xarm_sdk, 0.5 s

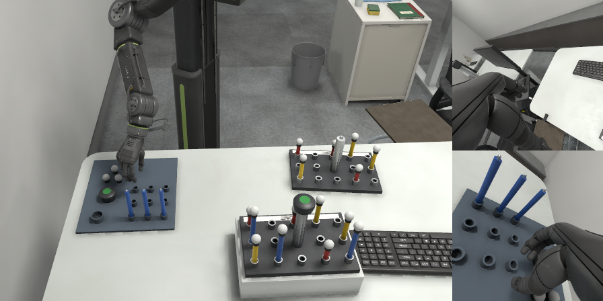R 11 -567 61, 0 1 -100, 8 -100 -1, 34, tips 12 16 105, 20 62 106, 6 62 105, -9 34 56, -18 33 50. L 565 -67 613, 0 0 -100, -100 0 0, 81, tips 13 10 103, 18 -89 104, 3 -90 105, -11 -90 102, -24 -88 86. Base. Camera 677 -1301 957, -35 68 -64, 89 46 1
right.set_servo_cartesian([10.8, -567.5, 60.5, -179.2, -0.2, 4.4])
right.set_gripper_position(355)
right.move_thumb(12.0, 15.8, 104.7)
right.move_index(20.3, 62.3, 105.5)
right.move_middle(5.7, 61.9, 105.4)
right.move_ring(-8.6, 33.6, 55.6)
right.move_little(-18.4, 32.8, 49.6)
left.set_servo_cartesian([564.6, -67.1, 612.9, 179.8, 0.1, -90.0])
left.set_gripper_position(850)
left.move_thumb(12.6, 10.3, 103.3)
left.move_index(17.8, -89.1, 104.3)
left.move_middle(3.3, -89.5, 105.2)
left.move_ring(-10.6, -90.1, 102.1)
left.move_little(-23.6, -87.9, 85.7)
base.move(0.0, 0.0, 0.0)

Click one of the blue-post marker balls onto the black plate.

right.set_servo_cartesian([-60.2, -573.6, 45.4, -179.9, -0.1, -4.6])
right.move_thumb(12.1, 15.8, 104.7)
right.move_ring(-8.7, 33.4, 55.2)
right.move_little(-18.2, 32.8, 49.6)
left.set_servo_cartesian([564.3, -67.5, 613.0, 179.8, 0.2, -90.0])
base.move(0.0, 0.1, 0.0)
